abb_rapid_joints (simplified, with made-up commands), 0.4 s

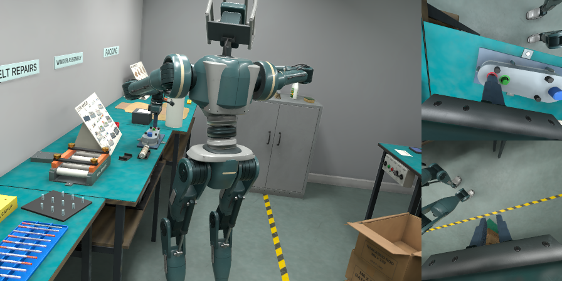R joints 114 76 -112 129 -85 87 -8, 337 -300 245, 0 0 -100, 87 -50 0, 22. L joints 66 21 -76 67 -113 85 -72, 550 124 75, 2 0 -100, -89 45 -2, 0. Torso joints 456. Base. Camera -1367 729 644, 85 -43 -30, -42 -90 12
T_ROB_R: MoveAbsJ [113.8,75.5,-111.7,129.2,-84.7,87.5,-7.7], v10, fine, tool0;
T_ROB_R: g_MoveTo 21.9;
T_ROB_L: MoveAbsJ [65.6,20.7,-76.1,67.1,-113.5,84.6,-72.0], v10, fine, tool0;
T_ROB_L: g_MoveTo 0.0;
Set_torso [456.5];
Set_base [0.0,0.0,0.0];

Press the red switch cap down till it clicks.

T_ROB_R: MoveAbsJ [114.0,75.5,-111.6,129.1,-84.5,87.6,-7.8], v10, fine, tool0;
T_ROB_L: MoveAbsJ [66.4,21.3,-76.0,68.6,-112.7,86.1,-71.2], v20, fine, tool0;
Set_base [0.1,-0.1,0.0];
